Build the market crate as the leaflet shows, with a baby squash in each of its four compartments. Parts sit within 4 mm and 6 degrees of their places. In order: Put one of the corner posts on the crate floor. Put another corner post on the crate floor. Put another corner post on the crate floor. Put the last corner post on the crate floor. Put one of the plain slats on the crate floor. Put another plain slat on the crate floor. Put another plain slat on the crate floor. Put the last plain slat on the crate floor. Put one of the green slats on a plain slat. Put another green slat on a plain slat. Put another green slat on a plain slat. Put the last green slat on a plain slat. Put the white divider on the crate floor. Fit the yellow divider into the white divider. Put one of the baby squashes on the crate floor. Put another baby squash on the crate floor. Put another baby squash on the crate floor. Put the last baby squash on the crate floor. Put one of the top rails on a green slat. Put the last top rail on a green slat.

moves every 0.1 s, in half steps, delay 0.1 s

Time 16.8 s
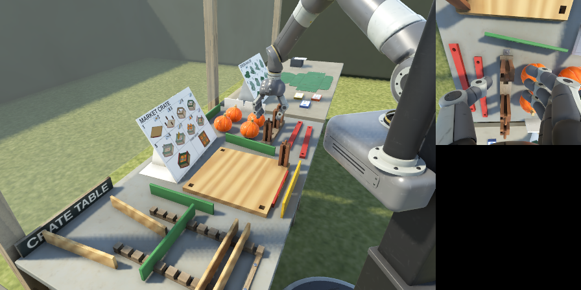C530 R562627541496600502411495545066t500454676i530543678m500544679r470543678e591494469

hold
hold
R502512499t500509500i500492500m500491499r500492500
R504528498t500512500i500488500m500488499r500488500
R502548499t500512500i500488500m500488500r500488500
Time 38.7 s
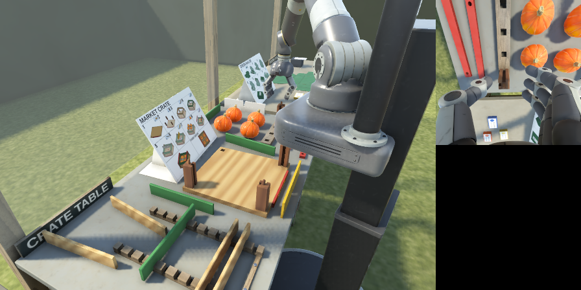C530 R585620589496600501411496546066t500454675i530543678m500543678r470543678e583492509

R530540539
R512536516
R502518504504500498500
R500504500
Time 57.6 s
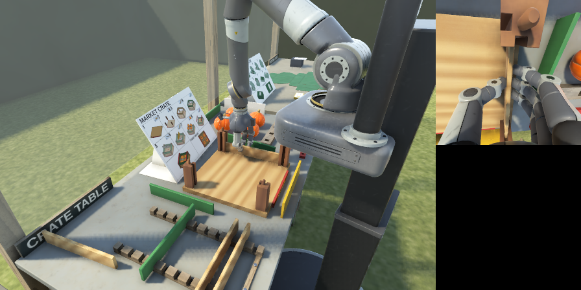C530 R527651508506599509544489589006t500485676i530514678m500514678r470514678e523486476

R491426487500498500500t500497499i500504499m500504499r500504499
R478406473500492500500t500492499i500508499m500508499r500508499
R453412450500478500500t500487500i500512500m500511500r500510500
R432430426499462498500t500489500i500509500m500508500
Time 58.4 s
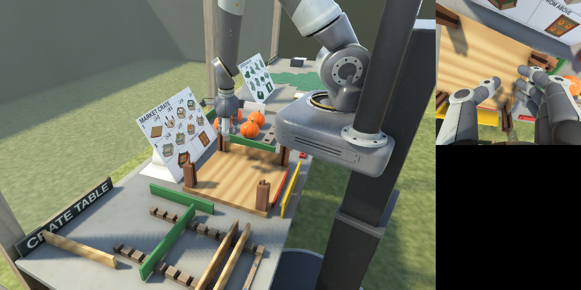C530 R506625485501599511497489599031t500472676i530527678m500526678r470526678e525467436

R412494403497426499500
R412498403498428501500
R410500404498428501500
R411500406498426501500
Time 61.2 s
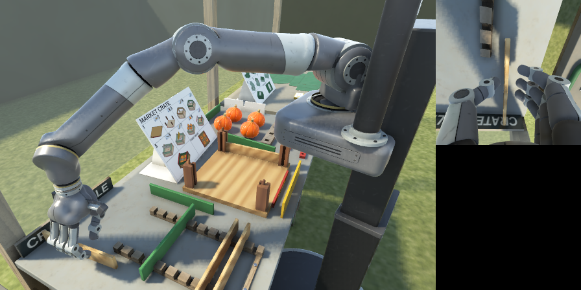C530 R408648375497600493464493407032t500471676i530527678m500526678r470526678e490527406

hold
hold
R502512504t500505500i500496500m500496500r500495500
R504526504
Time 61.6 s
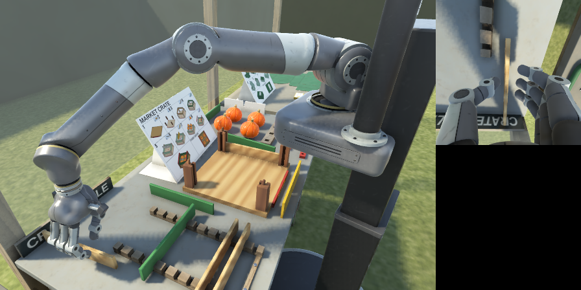C530 R409649376497600493464493407031t500472676i530526678m500526678r470526678e490528406

R504536503498500501500t500505500i500496500m500496500r500495500
R500536500t500505500i500496500m500496500r500495500
R501526502t500505500i500496500m500496500r500495500
R498510501t500505500i500496500m500496500r500495500
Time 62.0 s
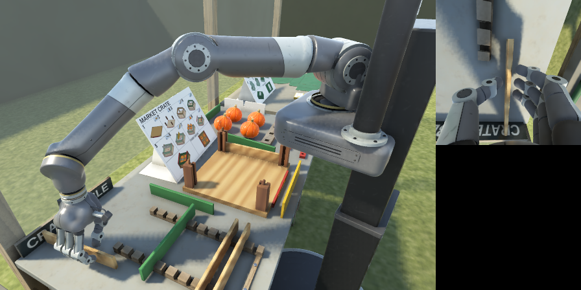C530 R409656376497600493464492407020t500478676i530521678m500521678r470519678e490533407

Rt500505500i500496500m500496500r500495500
Rt500505500i500496500m500496500r500495500
Rt500505500i500496500m500496500r500495500
Rt500505500i500496500m500496500r500495500
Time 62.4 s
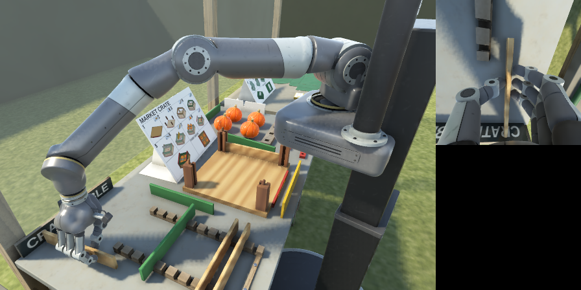C530 R409656376497600493464492407010t500483676i530517678m500516678r470514678e489533406

Rt500499500i500496500m500496500r500499499
Rt500499500i500495500m500496500r500500499
Rt500505498i500498499m500498499r500496498
Rt500517493i500494498m500495498r500490497
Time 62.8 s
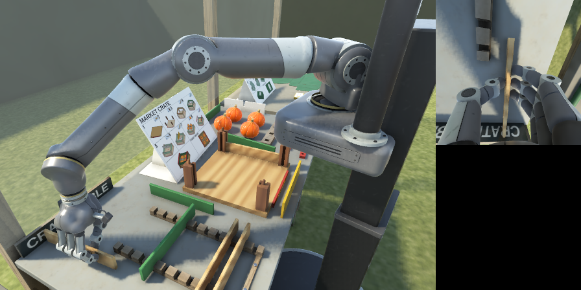C530 R409656376497600493464492407007t500482676i530513678m500513678r470513678e489533407

Rt500527487i500490495m500490495r500485495
Rt500529485i500487494m500487494r500484494
R503496501
R503480501t500527486
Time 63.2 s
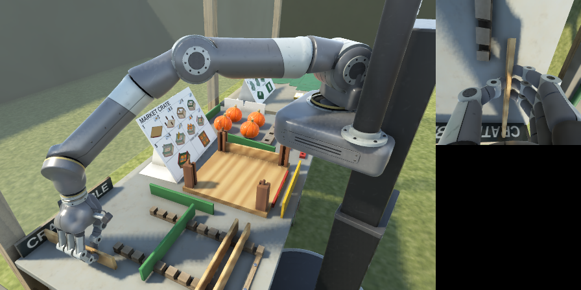C530 R409656376497600493464492407004t500486675i530514678m500513677r470512678e490533407

R500456500
R498420501r500484493
R501392502500506500500
R503374505502522499500
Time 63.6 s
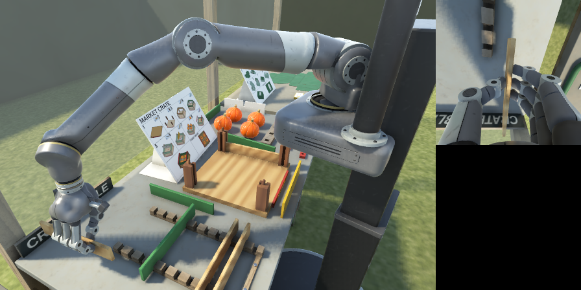C530 R409640376496600493462492408004t500486675i530514677m500513677r470512678e492520408

R504370507503536501500
R504368509501544502500
R505368515503546501500
R507368523503548501500
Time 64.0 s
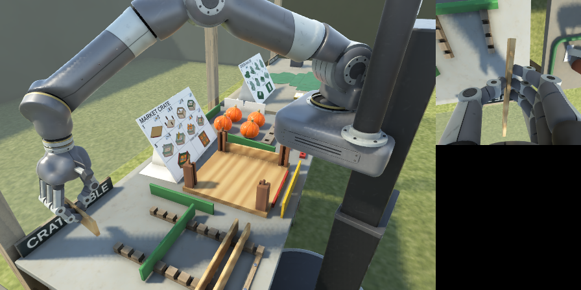C530 R410611379493600495436492424004t500486675i530514677m500513677r470512678e500499407

R510372533503550501500
R516388555502550499500e545434500
R523410578504548498500
R526450599504544500500
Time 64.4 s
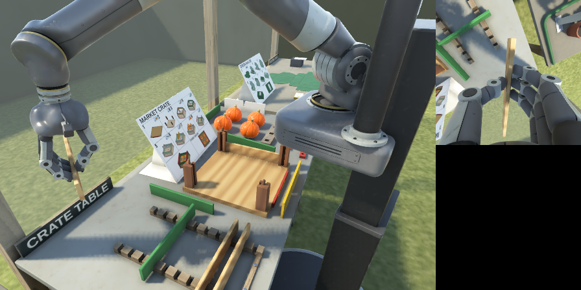C530 R413587391491600500412492453004t500486675i530514677m500513677r470512678e510483408

R528486607503538501500
R523508587502524499500
R515514557502510499500
R508512525
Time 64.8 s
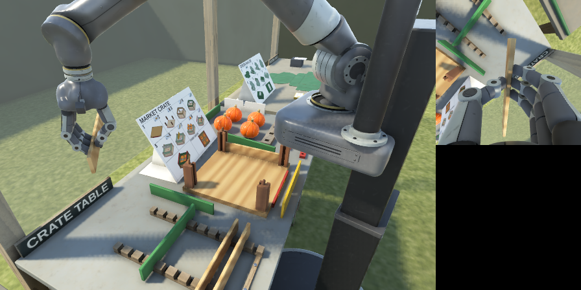C530 R417587410491600503405492470004t500486675i530514677m500513677r470512678e514477414

R503506505
R500502500
hold
hold
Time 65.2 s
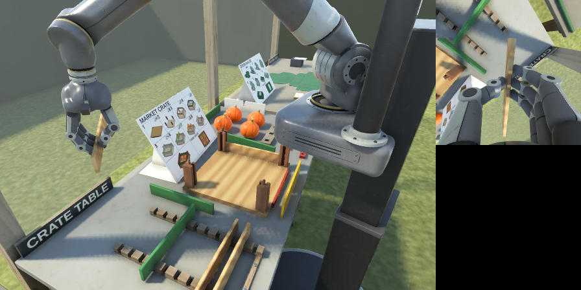C530 R418588410491600503405492470004t500486675i530514677m500513677r470512678e513477414

R500498500500502500500
hold
hold
Rt500526487r500483493 B500500499
B496500494
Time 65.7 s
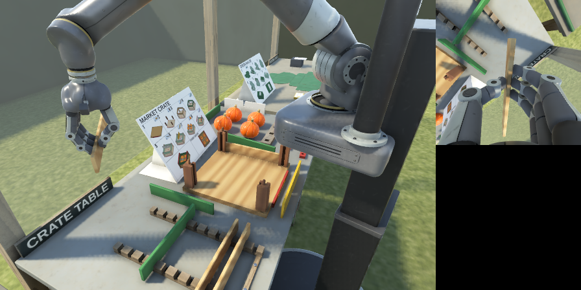C530 R418588410491600503405492471004t500486675i530514677m500513677r470512678e513478414

B488500484
B478501471
R505498502 B470501460
B463502451
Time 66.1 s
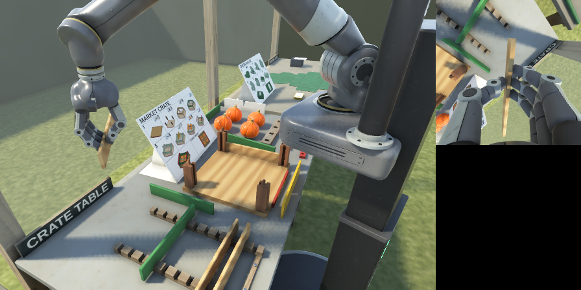C530 R424588419492600504402493479004t500486675i530514678m500513677r470512678e520478415

R501498502 B457502443
B452503436
B448503431
B445504427
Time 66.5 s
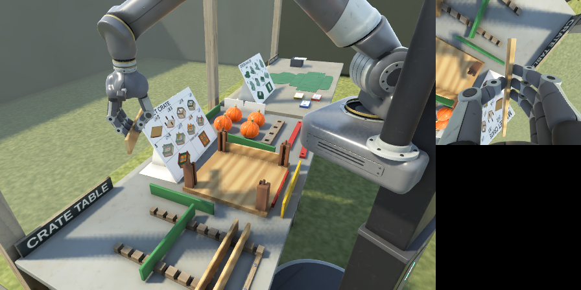C530 R443588438492600505400493499004t500486675i530514677m500513677r470512678e536478415

B444504425
B444504426
R500500500 B445504428
Rr500483492 B448504431
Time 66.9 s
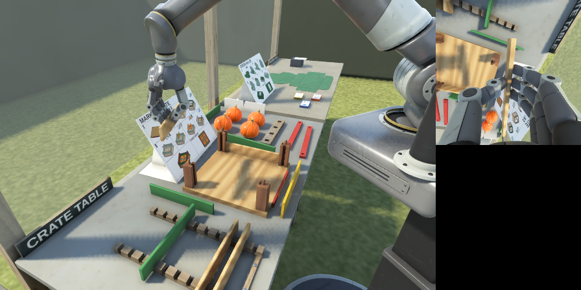C530 R469588455494600507403493522004t500486675i530514677m500513677r470512678e554478411

B453503437
B458503445
R497500499 B464502453
B471502463
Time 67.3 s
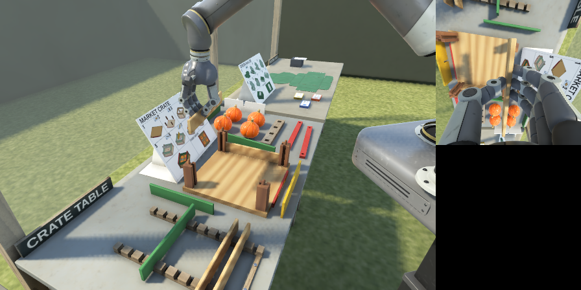C530 R492588463495600508408492539004t500486675i530514678m500513677r470512678e567477404

R497500499 B479501473
B488501485
R497500499
R497500499
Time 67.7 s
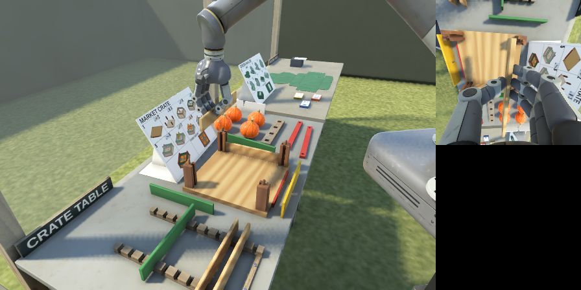C530 R498588463495600508410492543004t500486675i530514678m500513677r470512678e571477401

hold
hold
hold
hold
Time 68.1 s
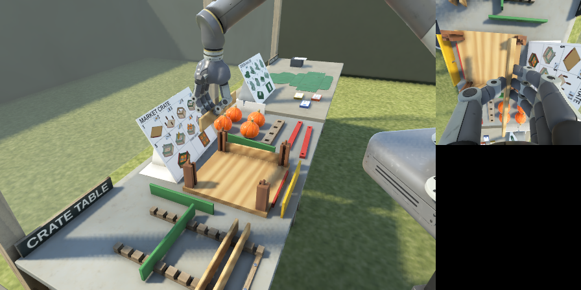C530 R498588464496600508410492543004t500486675i530514678m500513677r470512678e571478402

hold
hold
hold
R491488509
R477484520
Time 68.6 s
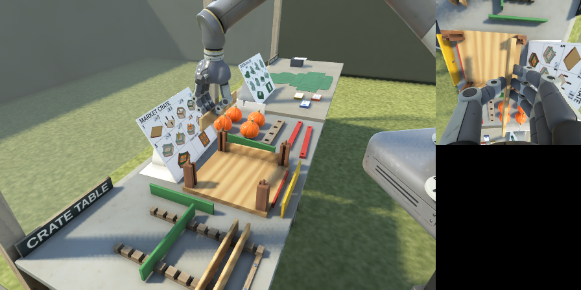C530 R498587464496600508410493544004t500486675i530514678m500513677r470512678e570478402

R454502538
R440530550
R449568541
R471594523t500525487m500488495r500482491
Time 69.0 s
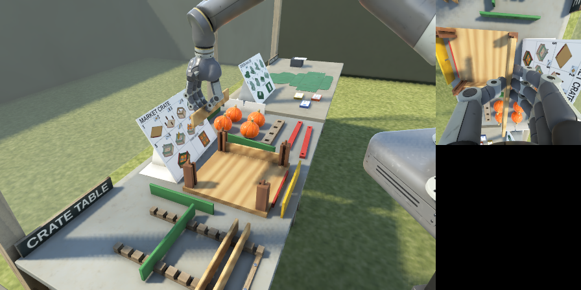C530 R487590473496600508410493544004t500486675i530514678m500513677r470512678e562493409

R489600510
R496594504
R498578501
R500556500
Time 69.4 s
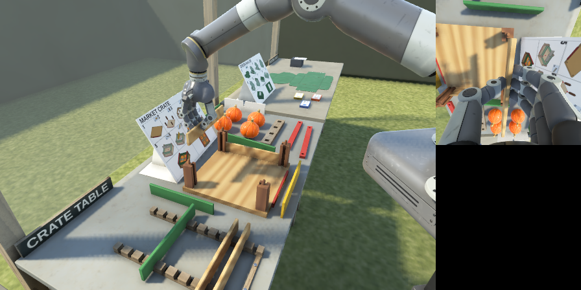C530 R484612475496600508410493544004t500486675i530514678m500513677r470511678e557504413

R502528499
R502510499
hold
hold
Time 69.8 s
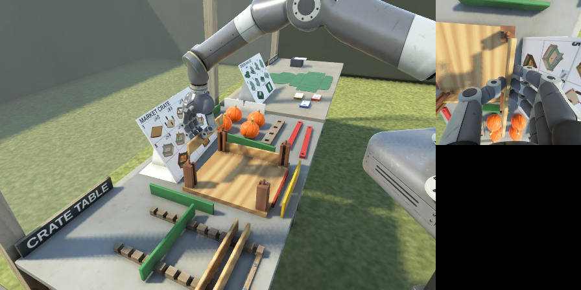C530 R484618475496600508410493544004t500486675i530514678m500513677r470511678e557506414

hold
hold
hold
R504506503502496499500
R505512506504494498500
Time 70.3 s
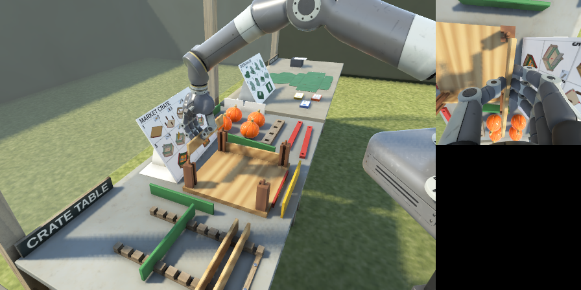C530 R484618475496600509410492542004t500486675i530514678m500513677r470511678e557506414

R504518504502496499500
R501522502
R500528500
R499532498
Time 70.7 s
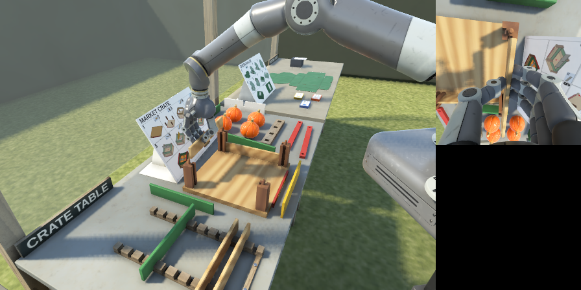C530 R485623476496599509409493541004t500486675i530514678m500513677r470511678e556509414

R497528495
R496520491
R496518493
R501520497
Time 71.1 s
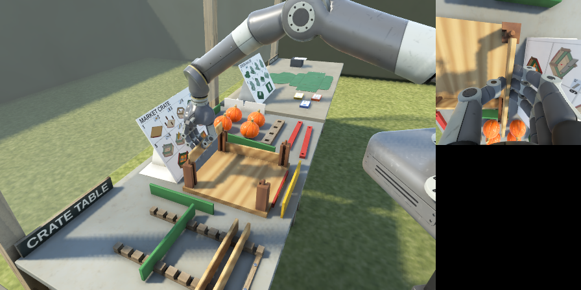C530 R484629474496599509409493541004t500486675i530514678m500513677r470511678e555512415

R501518502
R501512502
hold
hold
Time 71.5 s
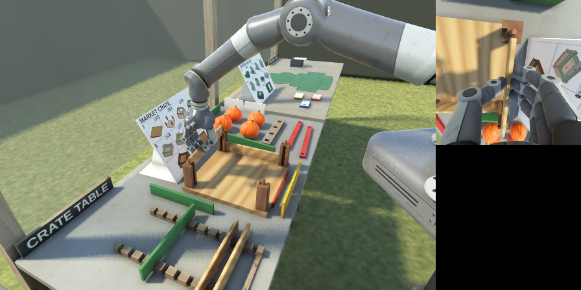C530 R484632475496599509409492541004t500486675i530514678m500513677r470511677e554514415

hold
hold
R501516502497500504500
R502536504494498505500
R504562504494498505500
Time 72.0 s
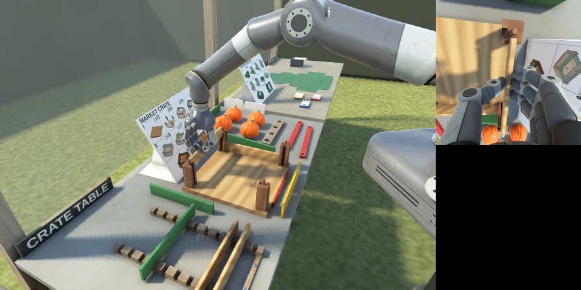C530 R484636475494600507409492540004t500486675i530514678m500513677r470511677e555517417

R503576505
R504570503498500501500
R501550502
R501528502
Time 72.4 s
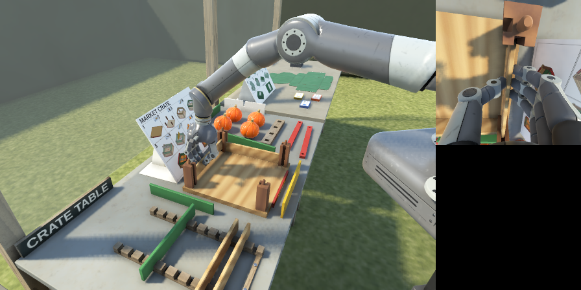C530 R485650476493600505409492540004t500486675i530514678m500513677r470511677e555528421

R502512499
R500504500
hold
hold
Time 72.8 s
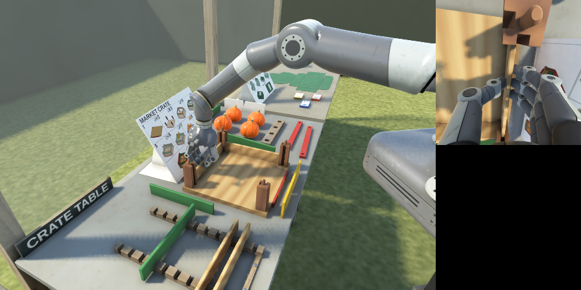C530 R485652476492600505409491540004t500486675i530514677m500513677r470511677e555529421

R500500500t500519492i500489496m500491497r500486494
R500496500t500507498i500496499m500497499r500495498
R500478500t500499500i500501500m500501500r500501500
R499454498t500498500i500502500m500502500r500502500
R497420490t500497500i500503500m500503500r500503500
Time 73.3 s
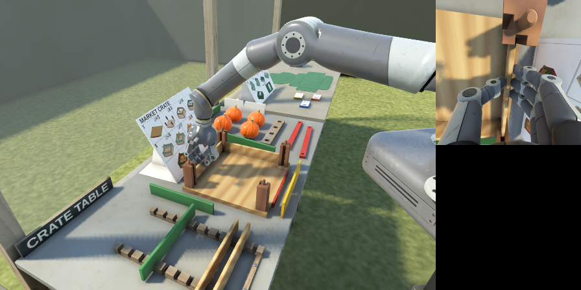C530 R485647476493600505409491540008t500483676i530515678m500514678r470513678e555524420

R495398476t500497499i500504500m500504500r500504500
R486396444500500500500t500488499i500511500m500511500r500513500
R478412410t500489500i500509500
R470440385
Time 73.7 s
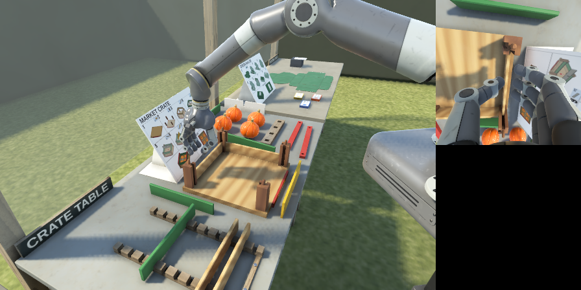C530 R482626464492600505409490540024t500475676i530524678m500523678r470522678e556505412

R469468373t500496500e483448424
R470488367499502498500e480462423
R474496366m500501500e483470428
R485498365497502499500e487470428
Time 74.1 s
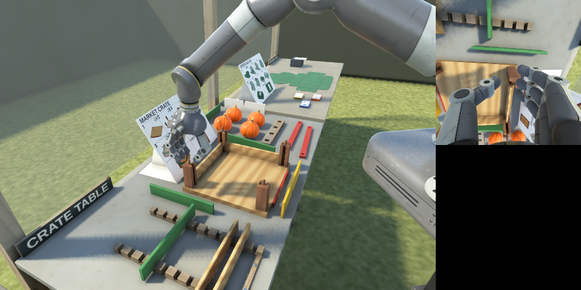C530 R476621435492600506409491541031t500471676i530526678m500526678r470526678e553495395

R495500364
R507500365
R518500364499502498500
R529498368
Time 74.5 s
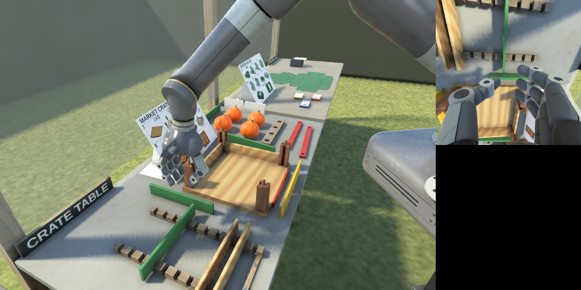C530 R477621405492600505410491542032t500471676i530526678m500526678r470526678e553487379

R539500371
R547504374497500499500
R550512380497502499500
R546528390
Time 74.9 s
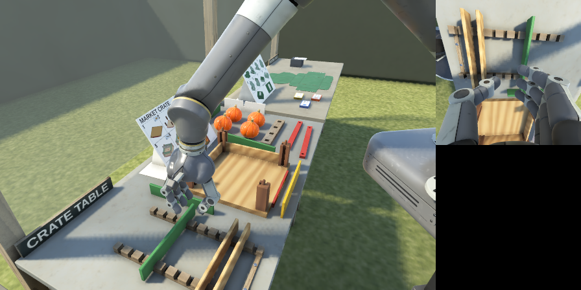C530 R487623377493600504410491543032t500471676i530526678m500526678r470526678e557480364

R542548404
R531568427
R523582451
R512576474
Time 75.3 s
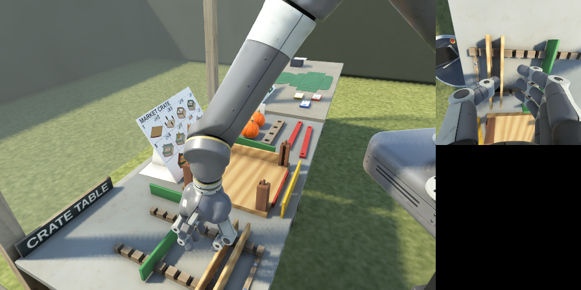C530 R495637360493600504410492544032t500471676i530526678m500526678r470526678e553485354

R504558489
R502532499
R501514502
hold
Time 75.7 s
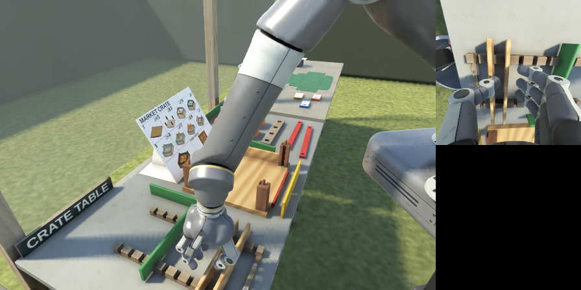C530 R495646359493600504410492544032t500471676i530526678m500526678r470526678e549491353

hold
hold
hold
R503512501498502501500t500505500i500495500m500495500r500495500
R504526500499502503500
